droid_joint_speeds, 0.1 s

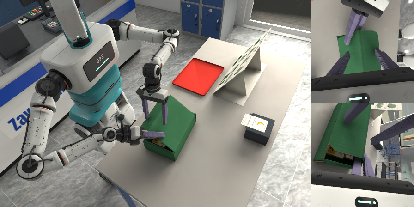R joints 57 63 -86 127 20 -28 -14, 474 -90 918, 61 60 -51, 63 2 77, 7. L joints 81 19 -81 105 79 -83 -6, 422 -36 954, 10 -26 -96, -99 -1 -10, 90. Torso joints 383. Base. Camera 814 -559 1818, -39 53 -75, 88 47 -12

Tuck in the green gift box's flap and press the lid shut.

[-0.01, -0.01, 0.00, 0.01, -0.01, -0.01, 0.01, 1.00, -0.03, 0.07, -0.18, 0.25, -0.63, 0.18, 0.17, 0.30, 0.000, 0.000, 0.000, 0.00]
